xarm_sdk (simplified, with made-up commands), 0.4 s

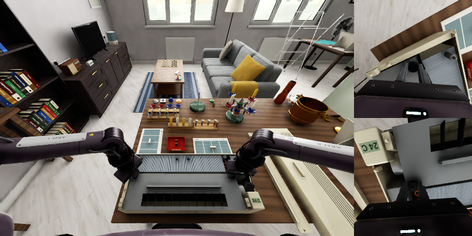R 348 -279 130, 1 0 -100, 10 100 0, 24. L 348 210 132, 0 1 -100, 86 -52 0, 26. Base. Head 0 45. Camera 135 -2 753, 70 0 -71, 0 -100 0
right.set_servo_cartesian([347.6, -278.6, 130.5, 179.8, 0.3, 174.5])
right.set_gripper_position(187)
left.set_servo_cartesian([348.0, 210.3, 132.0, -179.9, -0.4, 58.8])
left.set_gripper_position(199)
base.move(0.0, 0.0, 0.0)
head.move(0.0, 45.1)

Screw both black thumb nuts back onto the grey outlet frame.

right.set_servo_cartesian([348.7, -278.4, 131.8, 179.9, 0.2, 126.0])
right.set_gripper_position(0)
left.set_servo_cartesian([349.2, 212.2, 131.6, -179.8, -0.3, 10.2])
left.set_gripper_position(1)
